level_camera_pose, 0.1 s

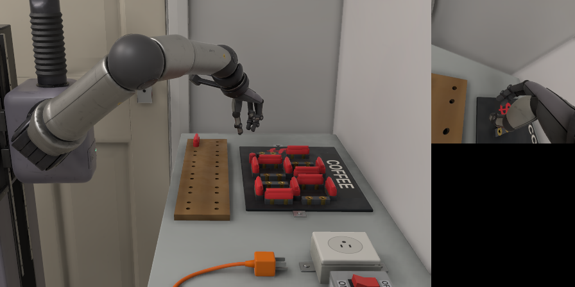R 73 373 1190, 1 100 2, 70 -2 72, 25, tips 13 21 104, 20 58 105, 6 58 105, -8 34 55. Base. Camera 426, 0 33 94, 100 0 0
R518593548501600502570498572025t500500500i500500500m500500500r500500500 B500500500

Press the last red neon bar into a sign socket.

R505594552500600501592500540025t500499501
